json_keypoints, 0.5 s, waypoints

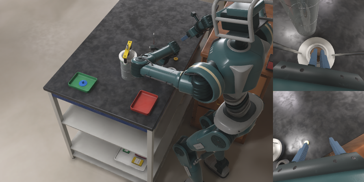R 458 -232 114, 58 0 -81, 0 -100 0, 71. L 490 56 57, 54 23 -81, 40 -92 0, 10. Base. Camera -422 1081 1415, 47 -46 -76, -72 -69 -3
{"right": {"points": [387.8, -231.6, 211.8, 457.9, -186.0, 114.5, 457.6, -277.2, 114.2]}, "left": {"points": [424.9, 28.3, 153.5, 496.3, 42.1, 56.8, 484.2, 70.0, 56.7]}, "base": [0.0, 0.0, 0.000]}

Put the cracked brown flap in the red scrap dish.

{"right": {"points": [387.7, -231.7, 211.9, 457.9, -186.0, 114.5, 457.5, -277.2, 114.2]}, "left": {"points": [396.8, 21.1, 179.1, 467.3, 34.2, 82.3, 460.8, 53.2, 82.2]}, "base": [-0.1, -0.1, 0.000]}
